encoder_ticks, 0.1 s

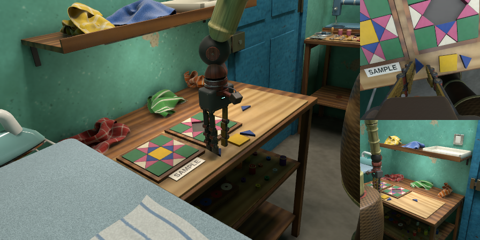R joints -39 26 39 93 0 22 42, 433 324 804, 0 0 -100, -5 -100 0, 35. Torso joints 261. Camera -150 893 1273, 72 -54 -43, -63 -77 -9
1607,2341,2494,3106,2047,2297,2522,35,261

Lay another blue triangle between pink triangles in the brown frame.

1607,2349,2497,3101,2047,2288,2522,35,261
